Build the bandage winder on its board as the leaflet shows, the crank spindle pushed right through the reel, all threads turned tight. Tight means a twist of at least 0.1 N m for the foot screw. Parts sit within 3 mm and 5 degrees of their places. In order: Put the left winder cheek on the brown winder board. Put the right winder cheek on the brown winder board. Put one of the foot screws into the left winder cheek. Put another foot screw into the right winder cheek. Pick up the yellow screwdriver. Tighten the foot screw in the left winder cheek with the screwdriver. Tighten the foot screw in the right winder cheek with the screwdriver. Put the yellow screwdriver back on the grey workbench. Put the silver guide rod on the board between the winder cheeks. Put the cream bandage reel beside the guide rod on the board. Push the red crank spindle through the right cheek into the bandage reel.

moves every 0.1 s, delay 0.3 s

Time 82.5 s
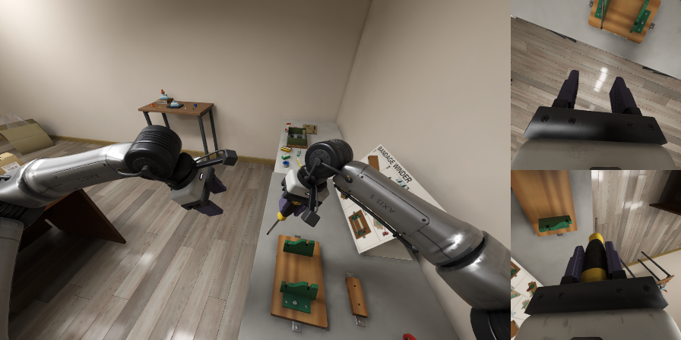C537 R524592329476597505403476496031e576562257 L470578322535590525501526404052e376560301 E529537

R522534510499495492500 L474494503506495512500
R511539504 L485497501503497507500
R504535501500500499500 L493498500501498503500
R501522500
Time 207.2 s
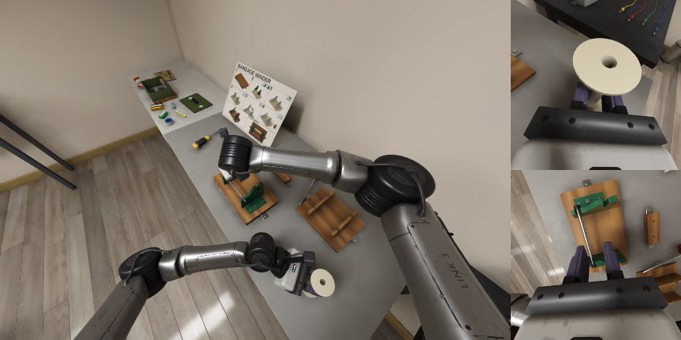C552 R490617338491591540587488548028e574576295 L545633257585534460458499409023e426633269 E499552

R565509509486528506500e540506487 L500470500
R565509509486528505500e537506486 L500485499
R564511509486528503500
R562516509486528502500
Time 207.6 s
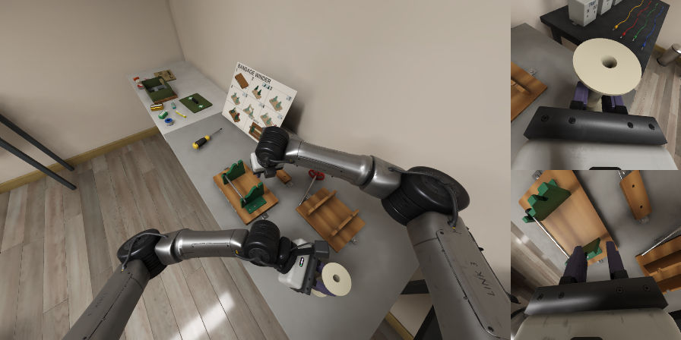C552 R512621341493596526598502519034e588579292 L545615257585534460458500409023e428625275 E499552

R560520509487527501500
R553524508488523500500
R544523506490519499500
R532520504493515499500 L500500500
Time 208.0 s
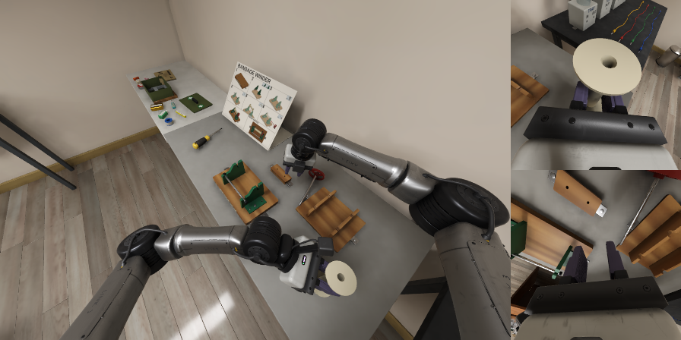C552 R539626345494599508597508477034e602581286 L545611257585533460457499409023e429624276 E499552

R522513503496510499500
R511506502498505499500
R504502501
hold
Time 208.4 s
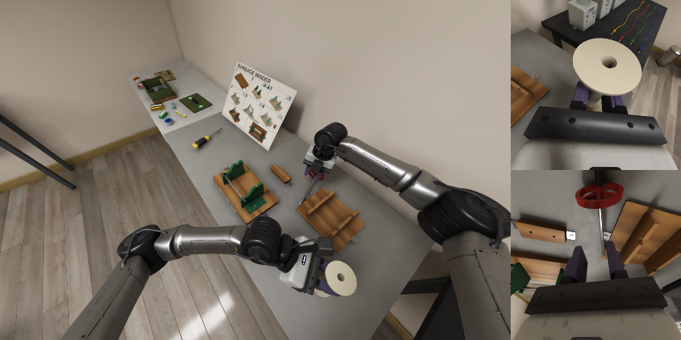C552 R558635348495600495586502449034e607585283 L545611257585533460457499409023e429624276 E499552

hold
R498508498
R496517496
R495525495
